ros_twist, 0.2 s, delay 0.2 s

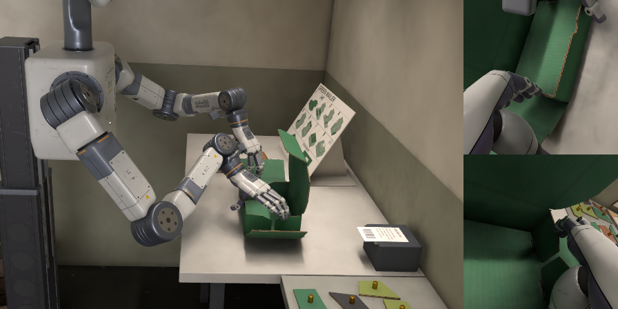R 544 -57 47, 14 -8 -99, 83 -53 16, 96, tips 15 -37 106, 21 130 107, 4 130 108, -12 131 105, -31 125 84. L 500 174 93, -18 16 -97, -71 66 24, 96, tips 15 12 123, 21 -100 126, 4 -106 125, -13 -106 121, -27 -101 104. Base. Camera 348 -1442 745, 7 93 -35, 100 -6 5

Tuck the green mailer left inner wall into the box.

right_twist: {linear: {x: 0.000, y: 0.000, z: 0.000}, angular: {x: 0.00, y: -0.01, z: 0.02}}
right_gripper: {position: 0.096}
right_thumb: {thumb_x: 0.000, thumb_y: 0.000, thumb_z: 0.000}
right_index: {index_x: 0.000, index_y: 0.000, index_z: 0.000}
right_middle: {middle_x: 0.000, middle_y: 0.000, middle_z: 0.000}
right_ring: {ring_x: 0.000, ring_y: 0.000, ring_z: 0.000}
right_little: {little_x: 0.000, little_y: 0.000, little_z: 0.000}
left_twist: {linear: {x: 0.034, y: 0.040, z: 0.073}, angular: {x: -0.13, y: -0.10, z: -0.15}}
left_gripper: {position: 0.096}
left_thumb: {thumb_x: 0.000, thumb_y: 0.000, thumb_z: 0.000}
left_index: {index_x: 0.000, index_y: -0.041, index_z: -0.010}
left_middle: {middle_x: -0.001, middle_y: 0.008, middle_z: 0.001}
left_ring: {ring_x: 0.000, ring_y: 0.000, ring_z: 0.000}
left_little: {little_x: 0.000, little_y: 0.000, little_z: 0.000}
cmd_vel: {linear: {x: 0.000, y: 0.000}, angular: {z: 0.00}}
